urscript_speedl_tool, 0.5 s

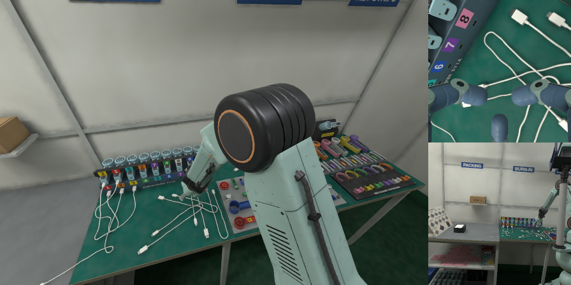R -103 614 482, -20 84 50, 31 54 -78, 28, tips 0 -22 132, 19 11 132, -19 11 133. Base. Camera 731, 0 59 80, 100 0 0

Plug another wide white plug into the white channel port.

speedl(in_tool([0.000, 0.000, 0.000, 0.00, 0.00, 0.00]), a=5)
rq_move(204)
set_thumb([0.000, 0.000, 0.000])
set_index([0.000, 0.000, 0.000])
set_middle([0.000, 0.000, 0.000])
set_base([0.026, -0.120, 0.030])
